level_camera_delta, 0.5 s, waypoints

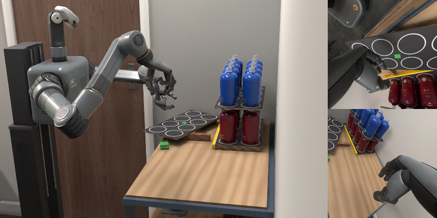R -28 422 1623, 0 100 -1, 92 0 38, 41, tips 17 18 124, 26 75 125, 6 75 125, -13 40 67. L 26 638 2211, 89 19 -40, 35 -87 36, 29, tips 17 -24 124, 26 -69 125, 6 -69 125, -13 -40 67. Base. Camera 803, -1 29 96, 100 3 0

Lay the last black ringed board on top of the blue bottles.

R500500500500500500501t500500500i500500500m500500500r500500499 L422606560557525500499t500499499i500501500m500499500r500500500 B500500500
